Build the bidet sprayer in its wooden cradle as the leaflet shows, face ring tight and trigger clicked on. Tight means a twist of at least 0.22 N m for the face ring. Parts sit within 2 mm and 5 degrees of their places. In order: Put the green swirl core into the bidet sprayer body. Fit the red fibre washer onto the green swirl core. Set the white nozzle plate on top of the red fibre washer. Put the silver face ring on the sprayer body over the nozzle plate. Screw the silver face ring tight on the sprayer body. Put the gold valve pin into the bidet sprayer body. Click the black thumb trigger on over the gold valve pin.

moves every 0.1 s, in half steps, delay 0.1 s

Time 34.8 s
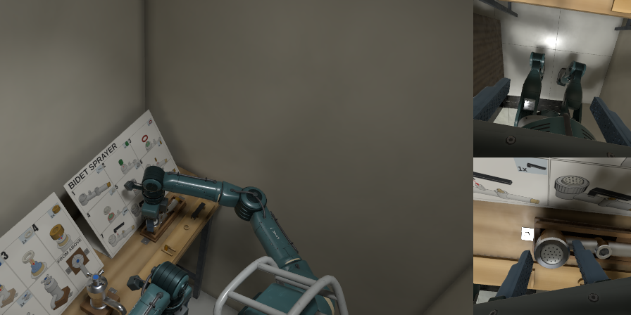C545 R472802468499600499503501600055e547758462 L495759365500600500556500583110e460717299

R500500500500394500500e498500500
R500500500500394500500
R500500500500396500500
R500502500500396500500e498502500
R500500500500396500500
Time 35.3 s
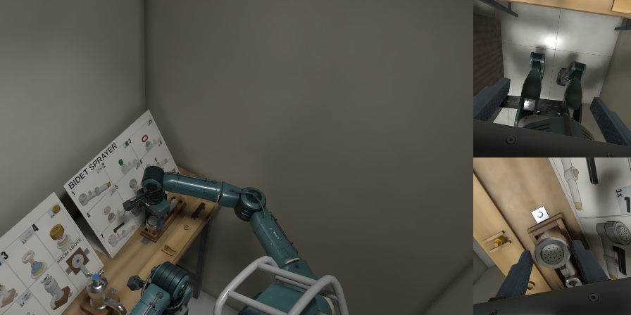C545 R472802468500600499418500558055e547758462 L495759365500600500556500583110e460717299

R500498500500396502500
R500500500500396502500e504496500
R500500500500394500500
R500498500500394500500
R498498500500396500500
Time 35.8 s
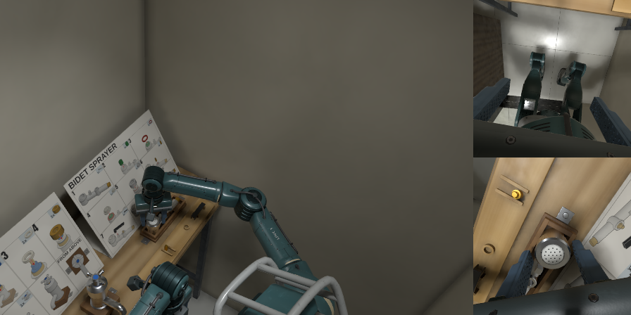C545 R472802468499600499407499464055e547758462 L495759365500600500556500583110e460718299

R500500500500396500500
R500500500500396500500e504498500
R500502500500408500500
R500500500500430500500
R500500500500458500500
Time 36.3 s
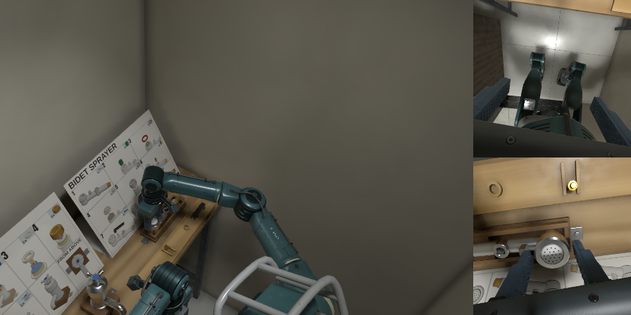C545 R472802468500600500471500404055e546759462 L495759365500600500556500583110e460717299

hold
hold
hold
R500500500500500500460
R500500500500500500460
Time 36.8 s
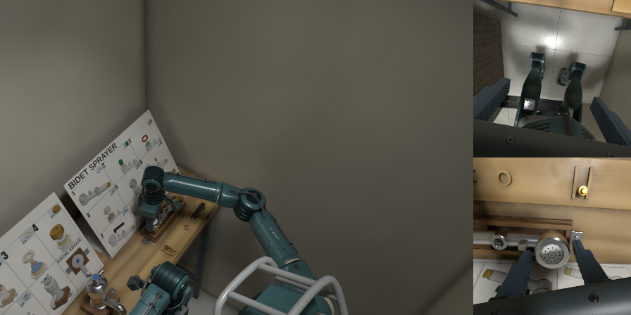C545 R472802468500600500482500402053e546759462 L495759365500600500556500583110e460718299

R500500500500500500460
R500500500500500500490
R500500500500514500490
R500500500500536500490
R500500500500560500500e502496500
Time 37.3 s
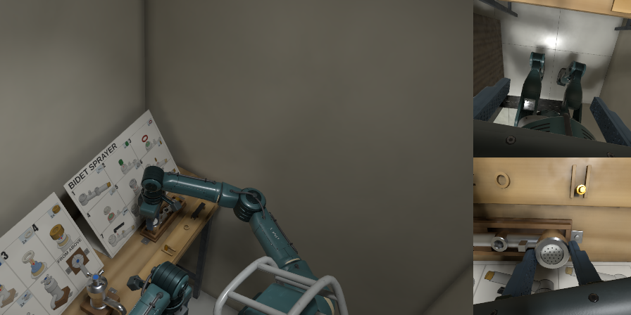C545 R472802468499600500475500403045e546759462 L495759365500600500556500583110e460718299

R500500500500578500500
R500500500500592500500
R500500500500600500500e500500500
R500500500500604500500
R500500500500606500500e500496500
